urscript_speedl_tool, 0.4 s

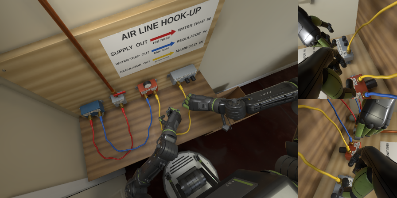R 152 660 279, -12 70 71, -99 0 -17, 17, tips 17 24 106, 17 70 108, 7 43 74, -10 40 66, -22 39 59. L 19 665 213, -45 53 72, -85 0 -53, 17, tips 17 -24 106, 17 -70 108, 6 -43 74, -10 -40 66, -21 -39 60. Base. Camera 854, -10 91 40, 99 11 0

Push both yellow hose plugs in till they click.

speedl(in_tool([0.001, 0.000, -0.004, 0.00, 0.00, 0.00]), a=5) # right
rq_move(208) # right
set_thumb([0.000, 0.000, 0.000]) # right
set_index([0.000, 0.000, 0.000]) # right
set_middle([0.000, 0.000, 0.000]) # right
set_ring([0.000, 0.000, 0.000]) # right
set_little([0.000, 0.000, 0.000]) # right
speedl(in_tool([0.003, 0.004, -0.004, 0.00, 0.00, 0.00]), a=5) # left
rq_move(209) # left
set_thumb([0.000, 0.000, 0.000]) # left
set_index([0.000, 0.000, 0.000]) # left
set_middle([0.000, 0.000, 0.000]) # left
set_ring([0.000, 0.000, 0.000]) # left
set_little([0.000, 0.000, 0.000]) # left
set_base([0.000, 0.000, 0.000])
